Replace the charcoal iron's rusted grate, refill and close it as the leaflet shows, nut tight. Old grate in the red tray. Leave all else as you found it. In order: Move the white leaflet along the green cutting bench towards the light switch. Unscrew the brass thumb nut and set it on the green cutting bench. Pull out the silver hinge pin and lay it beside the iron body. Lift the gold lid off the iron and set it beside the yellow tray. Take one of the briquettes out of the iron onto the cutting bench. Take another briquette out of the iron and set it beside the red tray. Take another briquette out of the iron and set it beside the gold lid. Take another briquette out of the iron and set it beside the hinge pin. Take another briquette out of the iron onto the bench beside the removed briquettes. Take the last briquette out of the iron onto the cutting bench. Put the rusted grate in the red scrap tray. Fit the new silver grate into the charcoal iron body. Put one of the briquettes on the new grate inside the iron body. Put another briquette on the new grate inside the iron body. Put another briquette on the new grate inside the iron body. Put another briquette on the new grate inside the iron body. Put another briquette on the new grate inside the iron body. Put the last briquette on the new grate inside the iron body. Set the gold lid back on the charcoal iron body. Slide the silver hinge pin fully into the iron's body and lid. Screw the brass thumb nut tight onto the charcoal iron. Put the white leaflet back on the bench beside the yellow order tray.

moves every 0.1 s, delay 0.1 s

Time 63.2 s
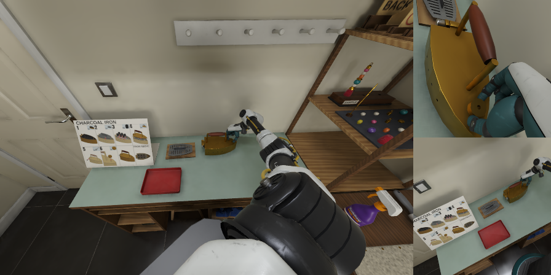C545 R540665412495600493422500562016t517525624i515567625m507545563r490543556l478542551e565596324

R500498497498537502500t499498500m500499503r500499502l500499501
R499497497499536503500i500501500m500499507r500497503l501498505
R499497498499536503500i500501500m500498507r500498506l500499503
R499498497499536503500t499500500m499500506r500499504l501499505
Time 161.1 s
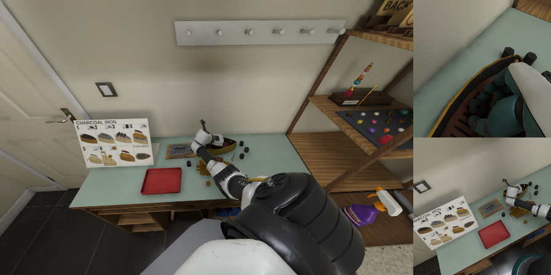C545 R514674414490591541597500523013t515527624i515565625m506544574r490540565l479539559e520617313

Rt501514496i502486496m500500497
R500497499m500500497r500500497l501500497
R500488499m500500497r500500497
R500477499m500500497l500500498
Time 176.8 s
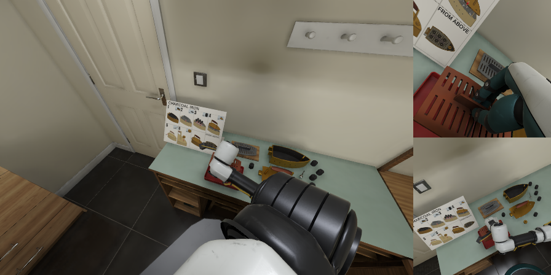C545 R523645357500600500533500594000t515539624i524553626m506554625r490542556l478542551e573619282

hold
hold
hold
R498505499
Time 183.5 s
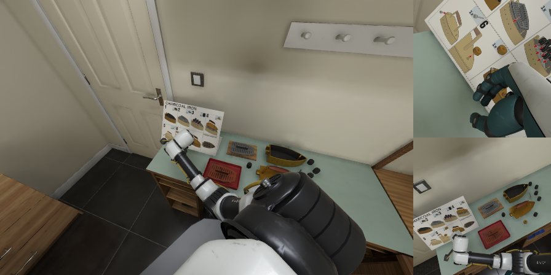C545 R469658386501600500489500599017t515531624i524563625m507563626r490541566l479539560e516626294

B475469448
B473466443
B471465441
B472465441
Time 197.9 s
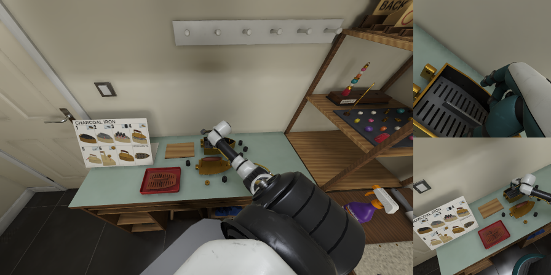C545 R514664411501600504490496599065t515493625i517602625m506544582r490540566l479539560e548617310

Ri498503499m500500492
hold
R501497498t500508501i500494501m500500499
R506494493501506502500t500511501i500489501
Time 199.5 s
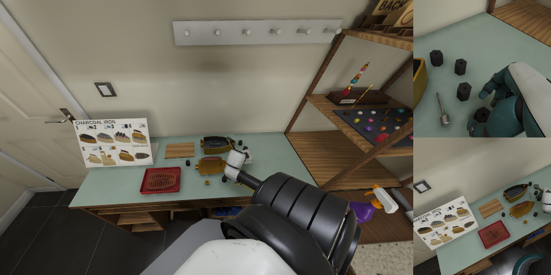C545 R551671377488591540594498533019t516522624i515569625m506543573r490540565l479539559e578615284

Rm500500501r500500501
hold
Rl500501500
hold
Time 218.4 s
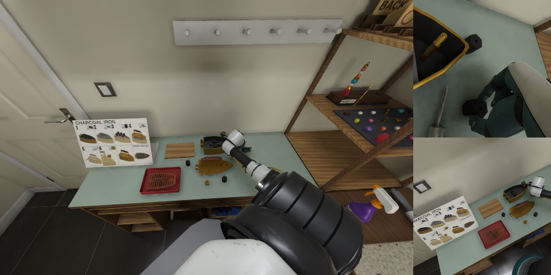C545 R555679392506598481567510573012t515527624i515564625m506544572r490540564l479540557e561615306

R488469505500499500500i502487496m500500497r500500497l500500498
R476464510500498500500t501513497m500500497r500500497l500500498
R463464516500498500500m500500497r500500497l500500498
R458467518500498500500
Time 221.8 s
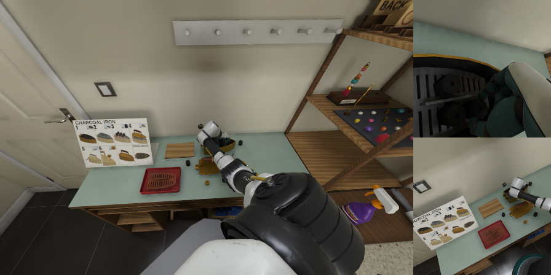C545 R523674407509598483562508578019t515523624i515569625m506544565r490542557l478542553e526614318

R500481499m500500506r501497504l501499503
R500467495501500501500m500500502r501498503l500500502
R501455487503500502500m500500502r500499503l500500502
R502455477506499505500m500500502r500500502
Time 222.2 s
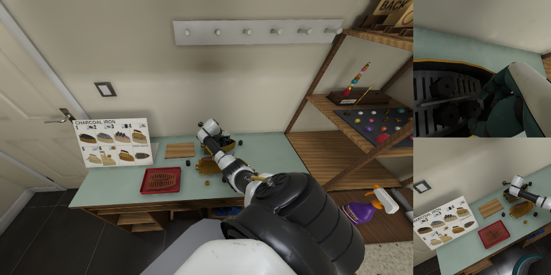C545 R523666406509598484562507578019t515523624i515570625m506543572r490539563l478540557e531616316

R503466466508498507500
R503478458509498510500m500501501r500501501
R503487451511498511500r500501501l501500501
R504493444513498513500r500501501
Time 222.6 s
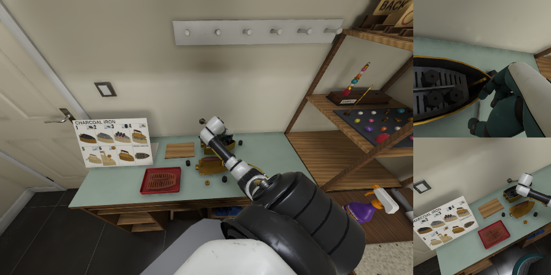C545 R524654394499600495560504580019t515523624i515570625m507543574r490540565l478540559e552620304

R504500439514497514500r500500501l501499501
R503504437514497515500
R502509437514497516500
R502515437514497516500
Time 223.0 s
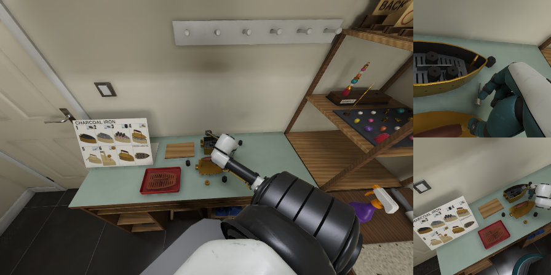C545 R525655373482597514556499583019t515523624i515570625m507543574r490540566l479539560e578615284

R502523441513497515500
R502532449512498513500
R501536462509498509500
R499533477505499505500
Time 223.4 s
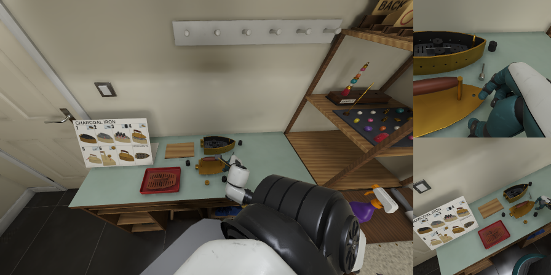C545 R525664353464589529555495584019t515523624i515570625m507543574r490540566l479539560e584612258

R498522491
R498511499500499501500
R499502501
hold
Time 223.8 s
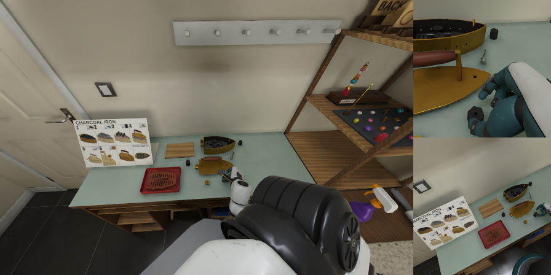C545 R525672349461587531554494584019t515523624i515570625m507543574r490540566l479539560e582613254

hold
hold
hold
R498499501
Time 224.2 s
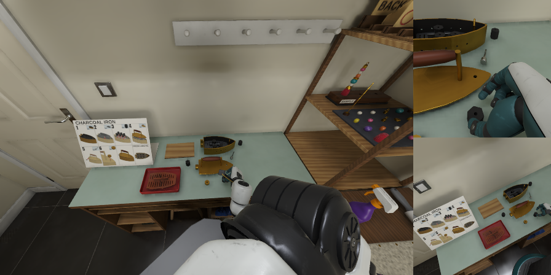C545 R525672349460587531553495584019t515523624i515570625m507543574r490540566l479539560e582613254

R497499502
hold
hold
hold
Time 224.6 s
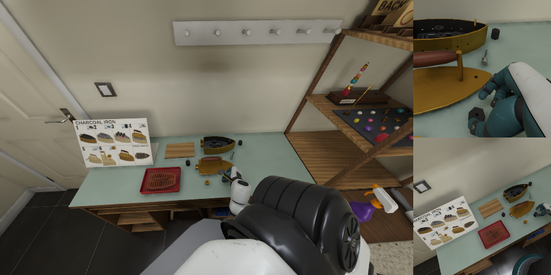C545 R525672349460587531553495584019t515523624i515570625m507543574r490540566l479539560e581614254

R499508500500501500500t500498500i499502500
R499517500
R499521501500501500500i500502500
R499518500
R499510500
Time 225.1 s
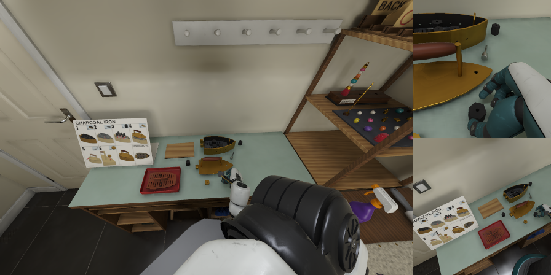C545 R525678349461587531554495584022t515521624i515572625m507544574r490540566l479539560e578616253

hold
hold
R499499500t501505500i500496500
hold
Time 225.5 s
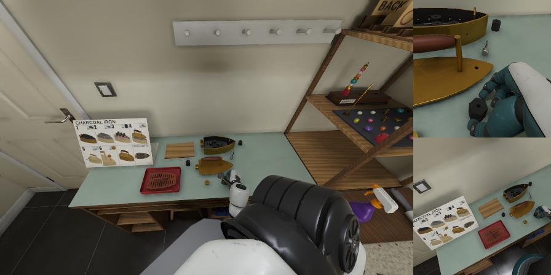C545 R525680349461587531554495584021t515522624i515572625m507544574r490540566l479539560e577617253

Ri499496500
Rt500504500i500495500
Ri500495500
Rt499503500
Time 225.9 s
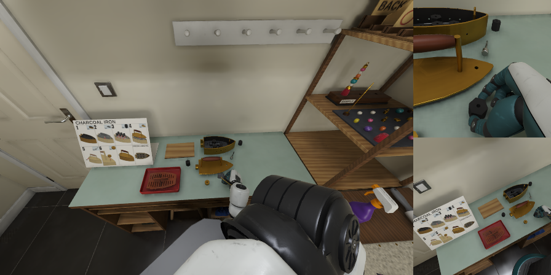C545 R525680349461587531554495584013t515527624i515566626m507544574r490540566l479539560e577617253

Rt500501500
Rt501507498i501493498m500500498r500501499l500500498
Rt501512497i502487496m500500497r500500497l500500497
Rt501513496i502486496m500500497
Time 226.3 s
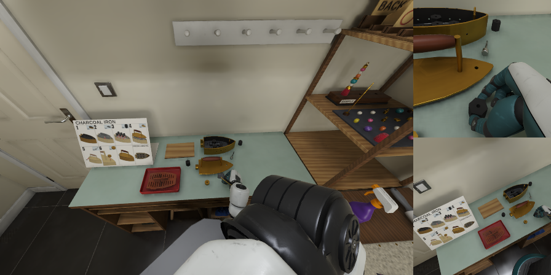C545 R525680349461587531554495584011t515528624i515565625m507544572r490540565l479539558e577617253

R499497500t501514496m500500497r500500497l501500497
R499487501m500500497r500500497
R499474501m500500497r500500497l501501498
R498457504i502486496m500500497r500500497l500500498
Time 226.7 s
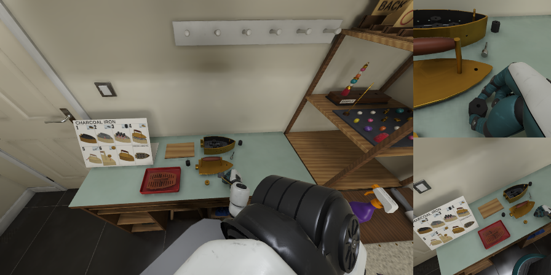C545 R525676349461587531554495584011t515529624i515565625m507544569r491540561l480539555e579615254

R497446508
R494443518m500500497r500501497l500500498
R492447528
R489461542m500500497r499501498l500501498
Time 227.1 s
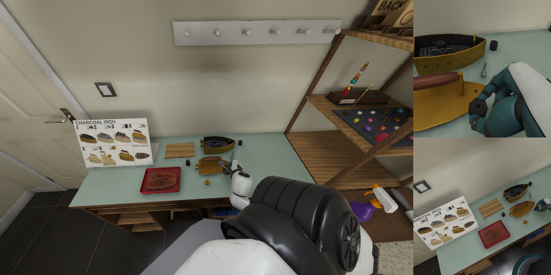C544 R524656356460586531554495584011t515529624i515564625m507544565r491540558l479539553e589607267

R487475552
R485490559
R484500560m500501499r500502499l500501499
R482507560
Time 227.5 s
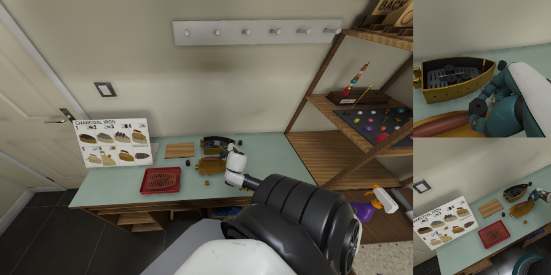C545 R519650376461587531554495584011t515529624i515564625m507544563r490541557l479540551e583610284

R480510559501499500500
R478513558
R476514556
R473516554500500500500
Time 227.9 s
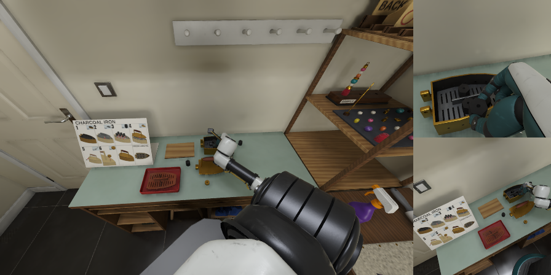C545 R512655398460586531553495584011t515529624i515564625m507545563r490542556l478541551e562620295

R472515549500499500500
R475513539
R481510526
R489505512
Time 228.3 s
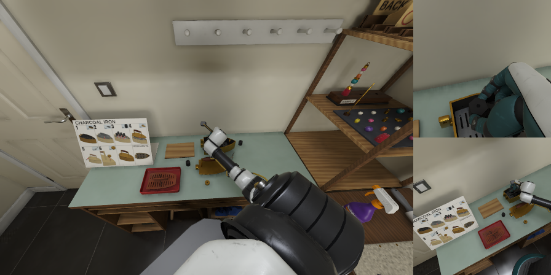C545 R503660414460587530553495585011t515529624i515564625m507545563r490542556l478541551e543622304

R495501503
hold
hold
hold
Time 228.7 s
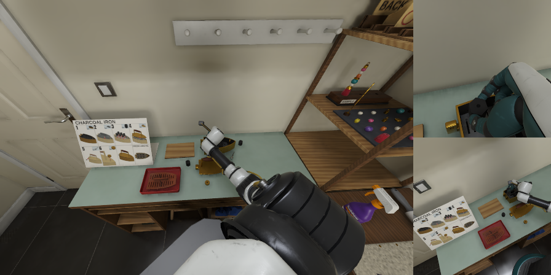C545 R502661415460586530553495585011t515529624i515564625m507545563r490542556l478541551e541622305

hold
R500499499
R501499498
hold
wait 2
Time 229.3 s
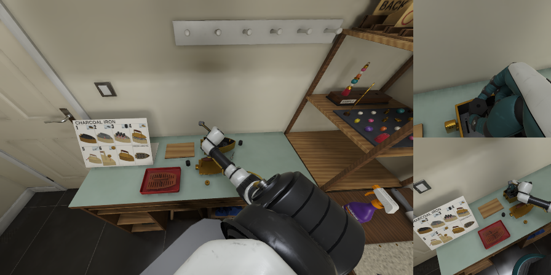C545 R502661415460586530553495585011t515529624i515564625m507545563r490542556l478541551e541622305

R499508499499500500500
R499518499
R498525499499500500500
R499525499
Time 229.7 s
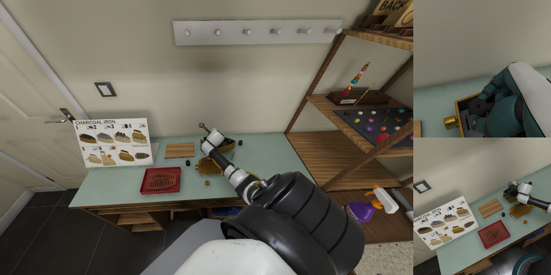C545 R502667415460587529553496585011t515529624i515564625m507545563r490542556l478541551e539622305

R499520499
R500515499
R500506499
hold
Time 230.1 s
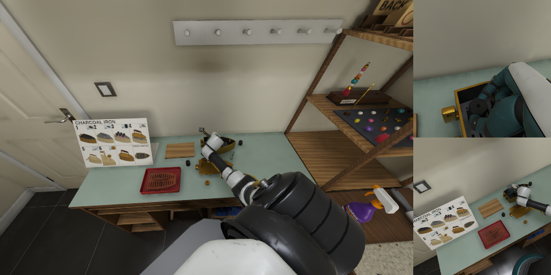C545 R502674415460587529553496585011t515529624i515564625m507545563r490542556l478541551e537623305

hold
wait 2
Rt501507498i501493498
Rt501500500i500499500
Rt500498500i500502500
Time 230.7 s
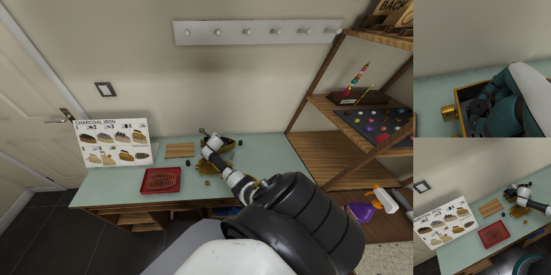C545 R502674415460587529553496585012t516528624i515565625m507545563r490542556l478541551e537623305

Rt500496500i500504500
hold
Rt500499500m500500501
Rt500499500i500502500m500499505r500498503l501498502
Rm500498507r500498506l500498505
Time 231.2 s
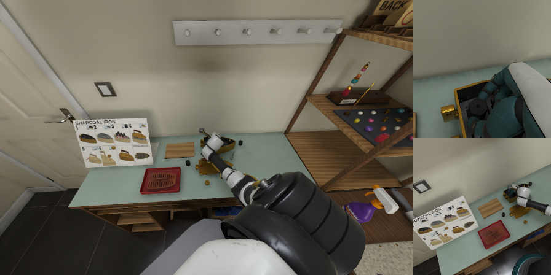C545 R502674415460587529553496585018t515524624i515569625m507545563r490542556l478541551e537623305

R500492499m500498507r500498505l500499504
R500482499m499500506l500500503
R497469496500497500500m499501504r500500502l500501503
R493458491500491499500m500500502r500500502
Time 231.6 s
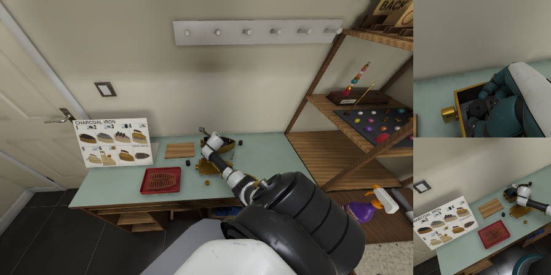C545 R502670415460587529553496585018t515524624i515570625m506543572r490540562l478539556e539623305

R484461481501480498500m500500502r500500502l500500502
R474474470502468496500r500500502
R466494461503459495500r500500502l501500501
R462506458504454494500r500500502l501500501
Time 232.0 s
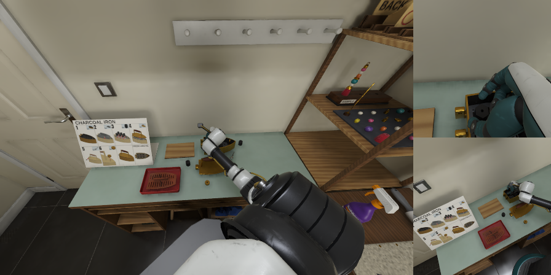C545 R495659407456588518525493596018t515524624i515571625m506543574r490540564l478539558e548623301

R462515458503454495500
R461519458503454495500
R462520459503455495500
R463520460503457495500
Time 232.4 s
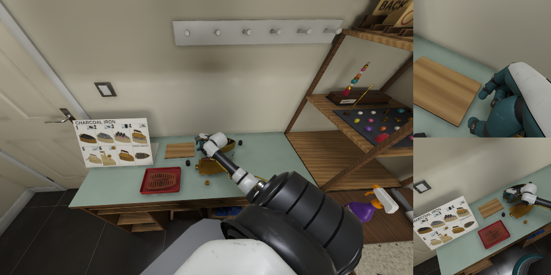C545 R481665390459591496466489594018t515524624i515571625m506543574r490540566l479539559e548623300

R468517466502463496500
R475512474502472497500
R484507484501482498500
R493503492
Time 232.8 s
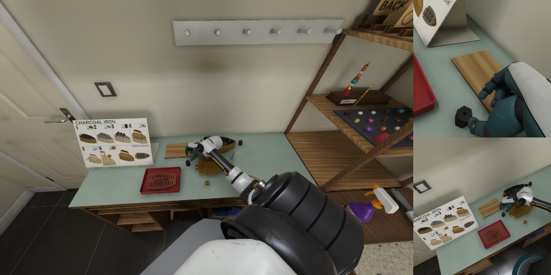C545 R471671378469593483429489570018t515524624i515571625m506543574r490540566l479539559e543624301

R498500497500497500500
hold
hold
R499507500499501500500t500497500i500502500
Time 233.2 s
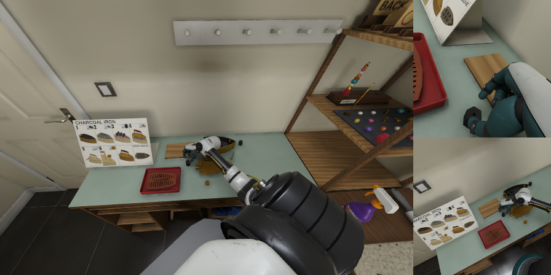C545 R470672377470594482426489566018t515524624i515571625m506543574r490540566l479539559e542624301

R499516500
R499521499
R500518499
R500510499
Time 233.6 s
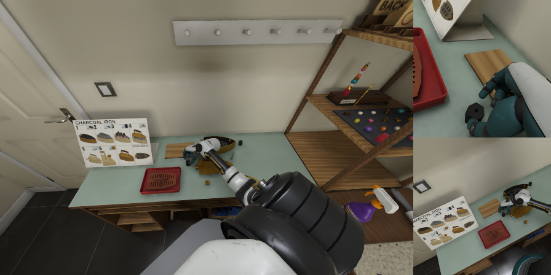C545 R470678377470593481426490567022t515521624i515572625m506543574r490540566l479539559e540624301

hold
hold
hold
Rt500505500i500495500
hold
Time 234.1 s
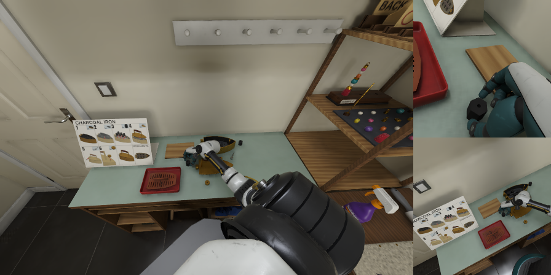C545 R470680377470593481426490567021t515522624i515572625m506543574r490540566l479539559e539624301

Ri500495500
Rt500503500i500495500
Rt500503500i500495500
hold
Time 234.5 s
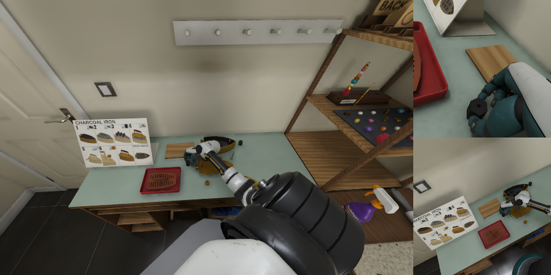C545 R470680377470593481426490567013t515526624i515566626m506543574r490540566l479539559e539624301

Rt500501500i500497499
Rt500507498i501492497m500500498r500501498l500500499
Rt501512497i502487496m500500497r500500497l500500497
Rt501514496i502487496m500500497
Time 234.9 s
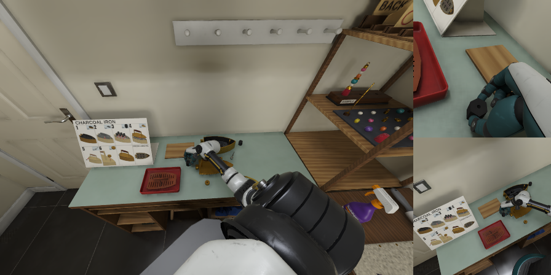C545 R470680377470593481426490567012t515527624i516564625m506543573r490540564l479540558e539624301

R500492499m500500497r500500497
R500481500m500500497r500500497l501501498
R507471506m500500497r500500497l501501498
R520465517500501500500m500500497r500500497l500501498
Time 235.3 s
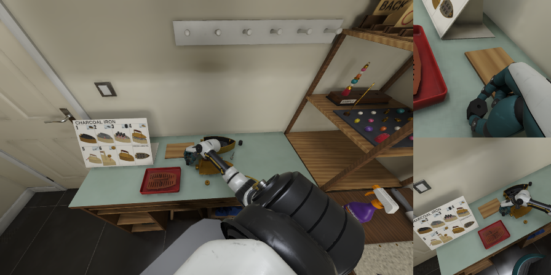C545 R470674378470593481426490567011t515527624i516564625m506543569r490540561l479540555e541624302

R533465527500502500500
R540467533500503500500m500500497r500501497l500500498
R542471534499503500500
R542473535499503500500t502513497m500500497l500501498
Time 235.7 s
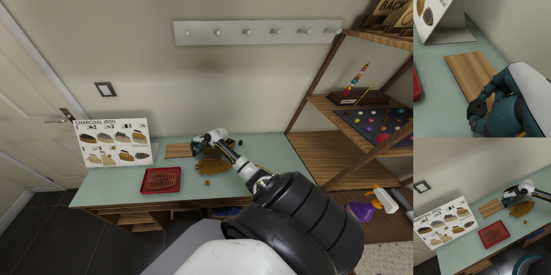C545 R484663389469593482428490569011t515527624i516564625m506543566r491541557l479541553e553615311

R543478536500503500500m500501498r499501499
R543485537500503500500
R536497530500503500500
R523508519m500501499r500502499l500500499
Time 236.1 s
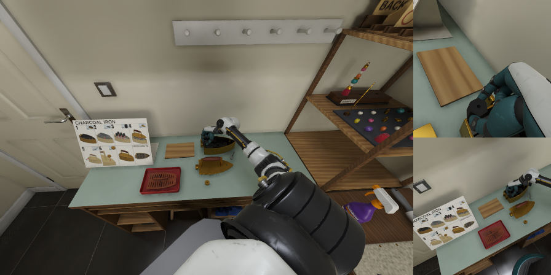C545 R500657403468593482431490572012t515527624i516564625m506544564r490542557l478542552e558606320

R510513507
R502508501
hold
hold
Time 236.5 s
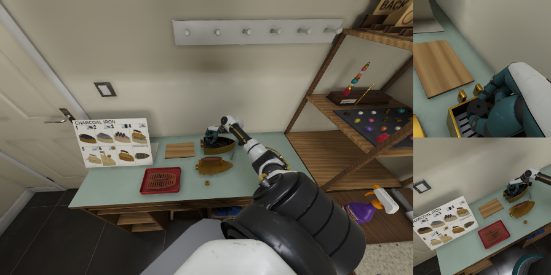C545 R503661405468593482432490572012t515527624i516564625m506545563r490543556l478542551e556606321

hold
R500509500499501497500
R499519500497501495500
R497526499497500496500
R498525499
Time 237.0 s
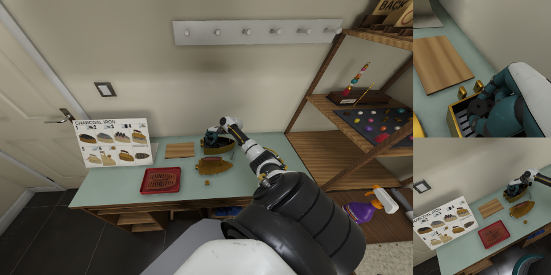C545 R502666406472594481432495573012t515527624i516564625m506545563r490543556l478542551e550607322

R499520499
R500514498
R500506498
hold
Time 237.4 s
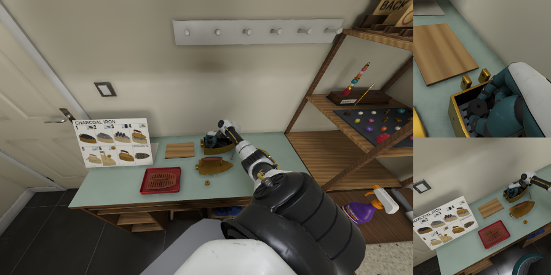C545 R502674406472594480431496573012t515527624i516564625m506545563r490543556l478542551e546607323

hold
hold
Rt501507499i500494499
Rt500501500i500499500
Rt500498500i500502500
